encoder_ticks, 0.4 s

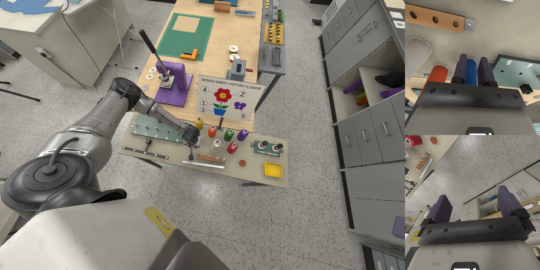R joints 132 71 -113 123 -69 98 -129, 384 -347 603, 0 0 -100, 0 -100 0, 94. L joints 56 46 -111 104 50 -57 103, 357 236 95, 0 0 -100, -47 88 0, 25. Torso joints 669. Base. Head 39 69. Camera 203 35 895, 28 23 -93, 63 -77 0
3553,2853,767,3449,1260,3159,581,94,2689,2568,789,3233,2619,1402,3221,25,669,0,0,2048,2494,2830

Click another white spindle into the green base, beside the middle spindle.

3553,2854,767,3449,1259,3158,580,94,2685,2409,821,3165,2641,1336,3279,25,670,0,0,2048,2494,2830
